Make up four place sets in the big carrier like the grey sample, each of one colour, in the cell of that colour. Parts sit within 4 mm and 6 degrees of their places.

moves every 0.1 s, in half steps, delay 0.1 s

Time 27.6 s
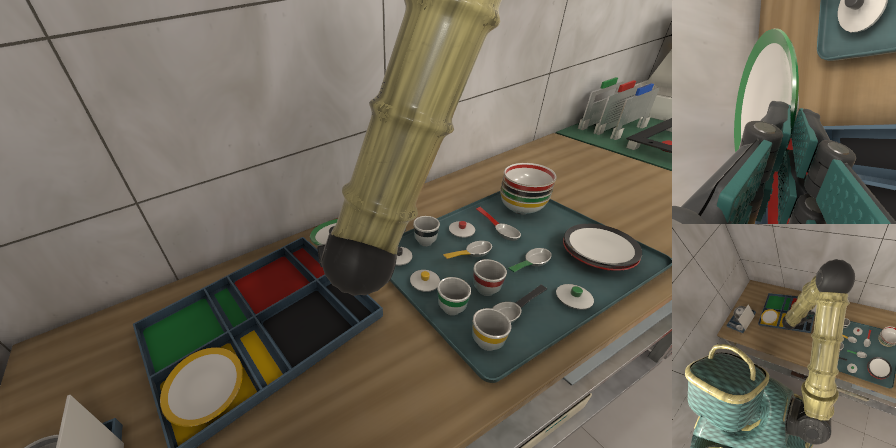C537 R493604369487560579511580441005e552463340

R444504484500464500500e502508510
R442504483500462500500e503508512
R441504485499462502500
R439504484499462502500
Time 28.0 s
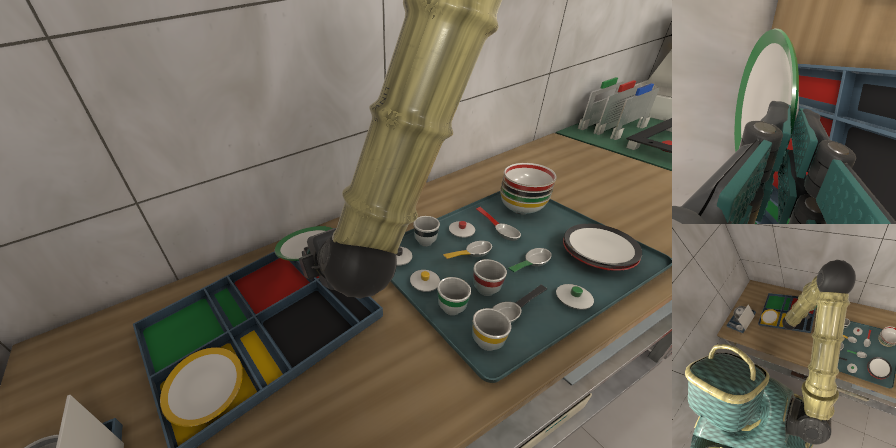C537 R480606366465560572527580447005e552464342

R438506483502462501500
R436506482502462501500
R432506480499462502500
R430508480499462502500
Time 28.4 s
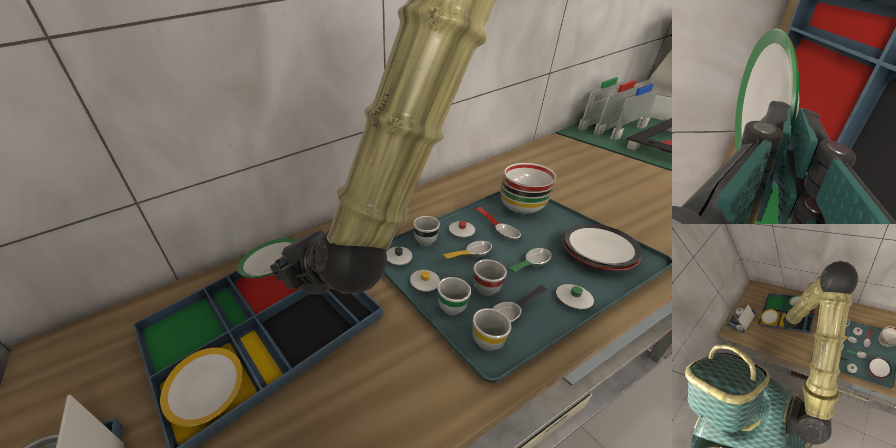C537 R466607362445559559541580457005e553467345

R429508481499464502500
R427510478500464500500e508544541
R425512477500462500500e537582583
R424516479499462502500e556616610
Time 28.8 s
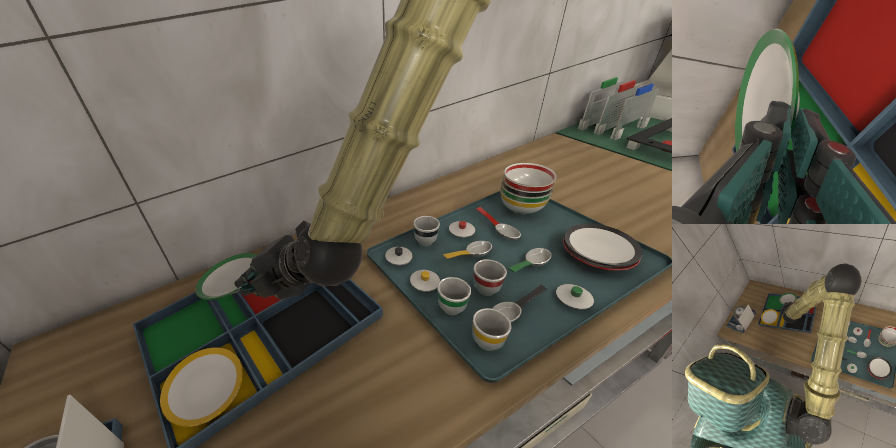C537 R450609357431560541552580470005e553474352

R426516484498462504500e550624599
R427518482500464504500e529612572
R438518483501472503500e509586543
R453514488499482502500e501564527
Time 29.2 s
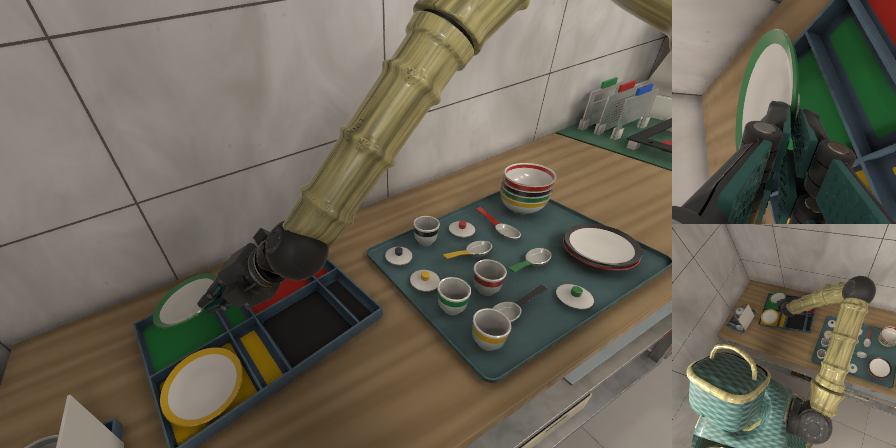C537 R433613352422560520558580485005e560497370

R476508494499490502500e501536513
Re503516508
hold
hold
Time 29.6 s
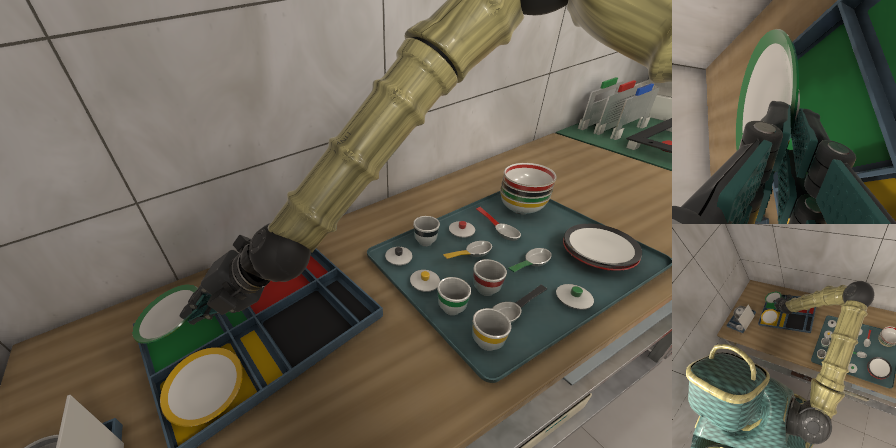C537 R427616350421560512559580491005e560505373

hold
R499500502
R499500502
hold
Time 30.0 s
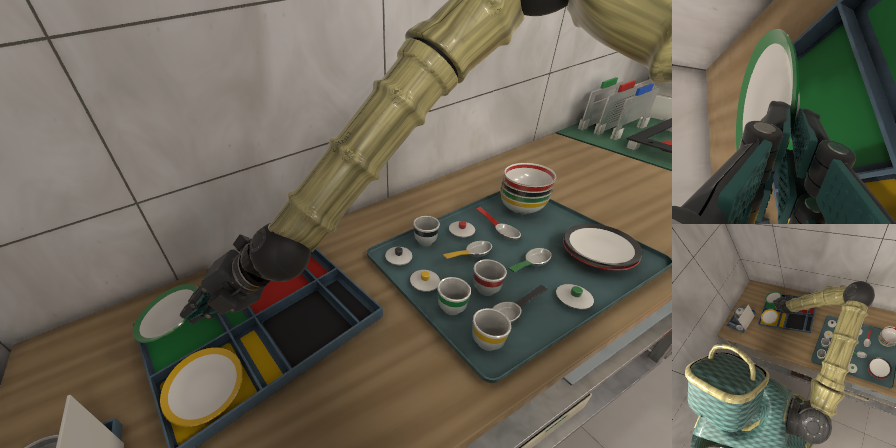C537 R426616350421560513559580490005e560505373

R500500500501500503500
hold
hold
hold
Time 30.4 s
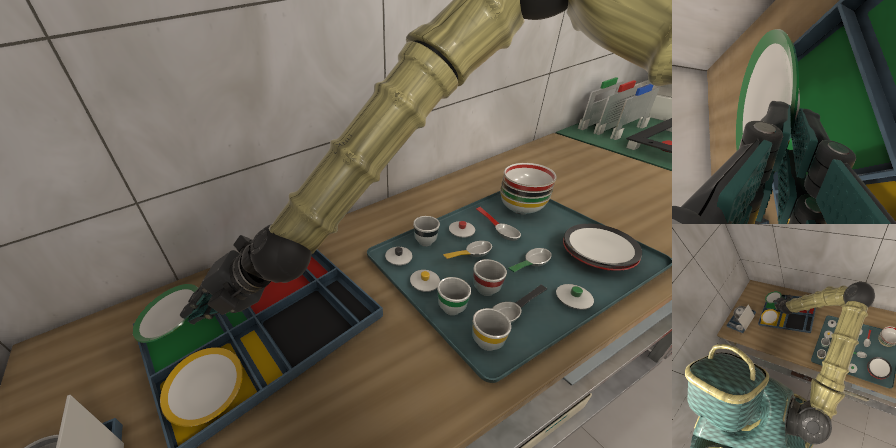C537 R426616350420559513558581491005e561506373

R498512499
R497526501500500500500e501532512
R502534501498500495500e499530508
R504536500498500490500e491516500
